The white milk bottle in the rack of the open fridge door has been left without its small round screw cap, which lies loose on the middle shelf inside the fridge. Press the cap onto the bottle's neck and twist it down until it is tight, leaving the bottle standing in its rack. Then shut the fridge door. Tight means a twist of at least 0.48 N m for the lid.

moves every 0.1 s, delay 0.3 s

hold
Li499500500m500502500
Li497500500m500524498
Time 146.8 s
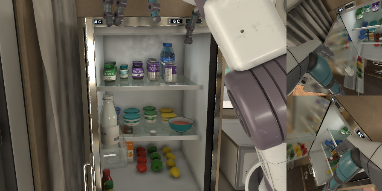C513 R557500486500600499426501568119t521486652i530630654m506630655e643504544 L495487416501600500574499432119t521514652i530370654m506370654e546519333

Li494500500m500554482
Li493500499m502568454
Lm503550448
Lm502523461
hold
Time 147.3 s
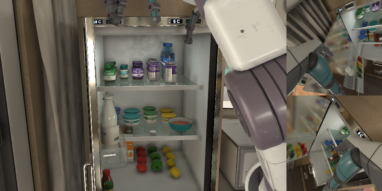C513 R557500486501600499426501568119t521486652i530630654m506630655e643504544 L495487416501600500574499432096t521514652i524371653m506423637e546519333

Lm500502492
Lm500500494
R499501501e505497499 L499501501
R499502501e507494500 L499502501e499498497
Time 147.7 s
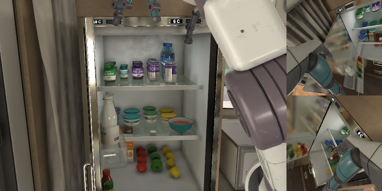C513 R557500486501600499426501568119t521486652i530630654m506630655e643504544 L495487416501600500574499432083t521514652i522375654m508446597e546519333

Re507492503 Le499495493
R500501501e506490505 L500501500e500493490
R499501501e507487505 L499501501e500490488
Re508486505 Le501489486
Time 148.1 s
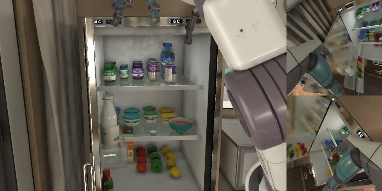C513 R557501487501600500426501568119t521486652i530630654m506630655e644502544 L495488416501600500574499432083t521514652i522375654m508445593e546518332

R499501501e509484504 Le502487485
Re510485503 L499501500e502488486
R500500500e510486501 Le503488487
R501500500e509488500 L500500500e503490490
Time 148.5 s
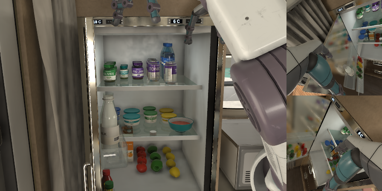C513 R557501487500600500426501568119t521486652i530630654m506630655e648496545 L495488416501600500574499432083t521514652i522375654m508445593e546513326

R501499500e508491499 L501499499e504492492
R501499500e505494499 Le503495495
R500500500
hold
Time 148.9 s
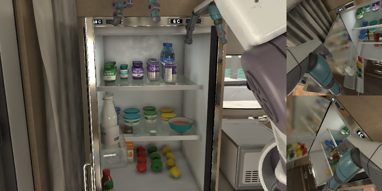C513 R557500486501600500427501568119t521486652i530630654m506630655e652491545 L495487416501600499574499432083t521514652i522375654m508445593e548509322

hold
hold
R501498499 L501498499
Rt500501500 L502501500501501501500t500497501i499499500
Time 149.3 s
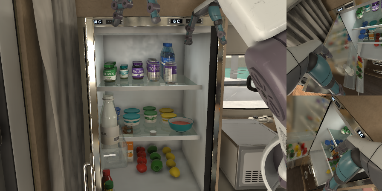C513 R557501487501600499427501568119t521486652i530630654m506630655e652491545 L495488416501600500574499432083t521514652i522375654m508445593e548508321

Rt500504501i500497501m500498500 L505508504502504502500
Rt500502501i500498501 L507518508505509504500t500498501
Rt500503501i500498501m500499500 L509531513508514507500t500498500
Rt500511502i500496501m500498500 L511542514511518509500i500502501
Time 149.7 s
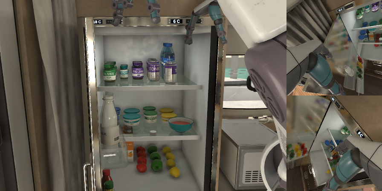C513 R557500487500600499426501568119t521488652i530629654m506630654e652490545 L496489417499600501572501431082t522512652i521374654m508445593e547510320

Rt500504501i500499500 L512550512512519509500t500498501
Rt500504500i500496500m500495500 L512552509513519509500t500498501i500503501
Rt500501499i500496500m500495500 L510551508513518509500t500497500
Rt500502499i500495500m500494500 L509549507512516509500t500497500i500501500e469586495
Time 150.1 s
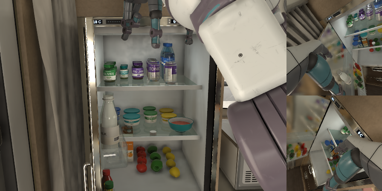C513 R557500487500600499426501568110t522496654i530625655m506628654e652490545 L500505423489598515553519417079t522510653i521376654m508445593e538532311

Rt500503500i500496500m500495500 L507544506510514507500t500499500e470582505
Rt500504500i500497500m500495500 L507538506508512506500t499492502i500509502m500501497
Rt500505500i500497500m500495500 L506536505507510505500t500498500i500501500m500501500
Ri500497500m500495500 L505538503508510506500t500497500i500501500e477579527
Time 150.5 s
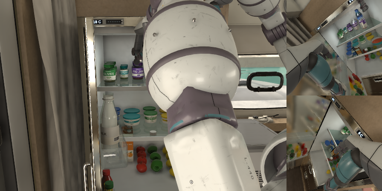C513 R557500486500600500426501568102t522497653i530619655m506621654e652491545 L503524427482592535530539413074t522507653i521378655m508445593e524568308

Rt500504500i500497500m500495500 L505542502508510506500t500493501i500506501m500500499e488581524
Rt500504500i500497500m500495500 L504546500509510507500t500502499i500498499m500499501e501581520
Ri500497500m500495500 L505551500510511508500t500502499i500499499e515584514
Ri500497500 L506555501510512508500t500498500i500501500m501500500e529583507
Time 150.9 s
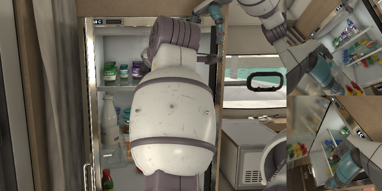C513 R557500487500600499426501568092t522503653i530615655m506615654e652490545 L506540429480585549513551415067t522502654i521382656m508446592e514602319

Ri500497500 L506555503510511507500t500501499i500498499m500500501e540575501
Rt500504500i500499500m500499500 L505553504510510507500t500497500i500502500e543571506
Rt499500500 L506554507511509507500t500498499i500501499m500500501e544574519
Rt499500500 L506553511511509507500t500496500i500503500e543575532
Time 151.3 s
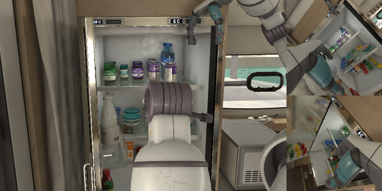C513 R557500486500600499426501568085t522506653i530612655m506611654e652490545 L508564430480572566492566425066t522501654i521383655m508446593e525636323

Rt500498500i500499500 L506553516510508506500t500495500i500503500
L507551521509508506500t500495500i500504500
L509546527509507506500t500495500
L510541531508507507500t500495500i500503500
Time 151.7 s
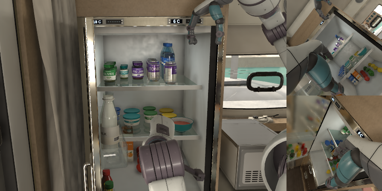C513 R557500486500600500426501568084t521506653i530612655m506610654e652490545 L510583435481560578478575437062t522498653i521385655m509446593e544667335

L510536536506506507500t500496500i500504500
L510532540505505507500t500496500
L509527545503504506500t500496500i500504500
L509522549502504506500t500496500i500504500
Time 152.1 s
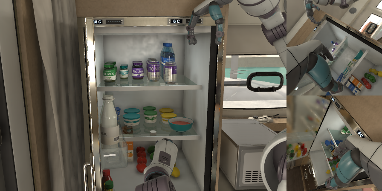C513 R557500486500600500426500568084t521506653i530611655m506610654e652490545 L515600448484548586465579450054t522492653i522390655m509446593e559685350

L509516551501503507500t500496500i500504500
L509511552499503508500t500496500i500504500e489504528
L508507554497502508500t500496500i500504500e479499528
L506504555496502508500t500496500i500504500e472495529
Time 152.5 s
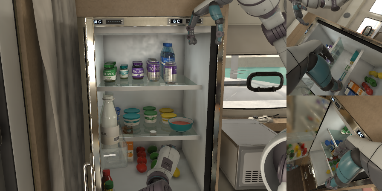C513 R557500487500600500426500568084t521506653i530611655m506610654e652490545 L518609468484542589454577455047t522487653i522395655m509446593e563691362

L505502555495501509500i500504500e467492529
L503499556494501510500t500497500i500503500m500500499e462488533
L502497556492500510500t500488499i501512499m500500497e458483537
L501496556491500510500t500499500i500502500m500500499e457479541
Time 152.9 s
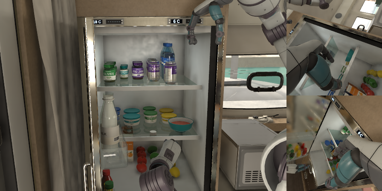C513 R557500487500600500426500568084t521506653i530611655m506610654e652490545 L522611490482544588444569454040t522483653i522399655m509446593e553690375

L500494556490500511500t500494499i500507499e456475544
L498494556489500512500t500505500i499496500m500500502e457471548
L496494557488500513500m500500501e459466551
L496495557487500513500e462463553
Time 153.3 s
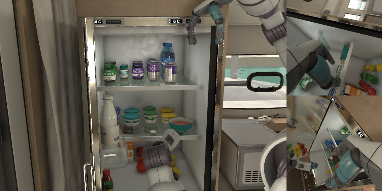C513 R557500486500600500426500568084t521506653i530611655m506610654e652490545 L522610514475551582434553447032t522478653i522405655m509446592e536682392

L495495557486500513500e466460554
L495496556486500513500e472459555
L494496555486499514500
L495498553487499513500
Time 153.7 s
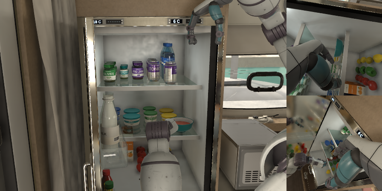C513 R557500487500600500426501568084t522506653i530611655m506610654e652490545 L521609538466560572426530440036t522481653i521403654m509446593e521668414

L496499542491499510500
L498500528495500506500
L498501513
hold
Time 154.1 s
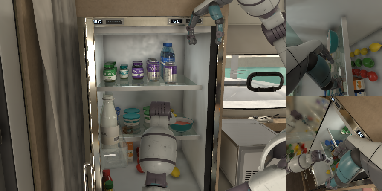C513 R557500487500600500426501568084t522506653i530611655m506610654e652490545 L519609559454564561423505437036t522481653i521403654m509446593e514652434

L498499498500499500500
hold
hold
hold
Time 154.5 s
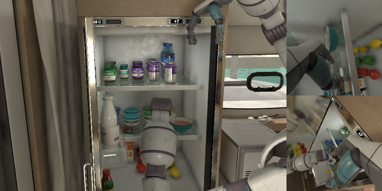C513 R557500487500600500427501568084t522506653i530611655m506610654e652490545 L519609562453564560423503437036t522481653i521403654m509446593e514650437

hold
L499500500
hold
L499500500
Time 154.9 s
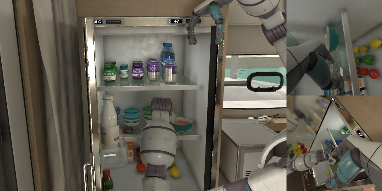C513 R557500487500600499426501568084t522506653i530611655m506610654e652490545 L519609562453564560423502436036t522481653i521403654m509446593e513650437

hold
hold
R500500500
L499502502t500500501i500501500
L497505504
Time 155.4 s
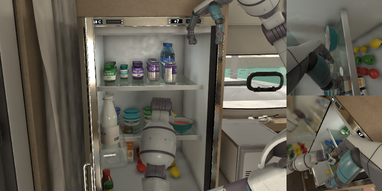C513 R557500487500600500426501568084t522506653i530611655m506610654e652490545 L519609562452564560423502436036t522481653i521403654m509446593e513650437

L496511508t500499500i500500501
L494516512t500494499i501504500m500500499
L493518514t500498500i500501500m500500501
L494516511t499497500i500504500m500500501
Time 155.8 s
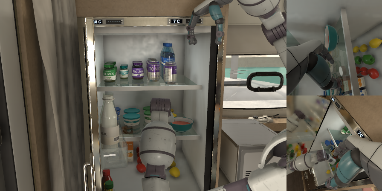C513 R557500486500600500426501568084t522506653i530611655m506610654e652490545 L518611564452564560423502436036t522481654i521403655m509446593e514651437

L497513507t500494499i500507499m500500499e506508500
L499508502t500499500i500501500m500500499
L500504500t500499500i500502500
Lt500493499i501509499m500500498
